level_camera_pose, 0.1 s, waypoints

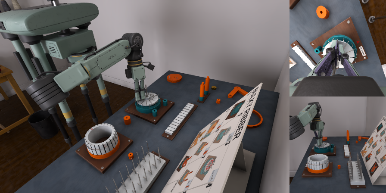R -73 434 658, 0 99 -16, -37 15 92, 1. Base. Camera 516, -6 55 83, 99 11 0
R482608414500599484463515592001 B500500500

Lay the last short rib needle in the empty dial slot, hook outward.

R482609414500599484463514592000 B501500500
